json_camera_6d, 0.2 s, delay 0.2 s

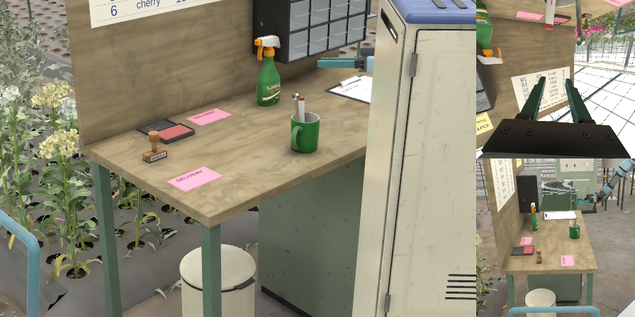R 228 -256 1903, -96 -4 28, -28 27 -92, 40. Camera 1695, 0 -90 -43
{"arm": {"position": [0.228, -0.256, 1.903], "rotation": [0.036, 0.962, 0.272, -0.280, 0.271, -0.921], "gripper": 0.040}}

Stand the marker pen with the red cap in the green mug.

{"done": true}
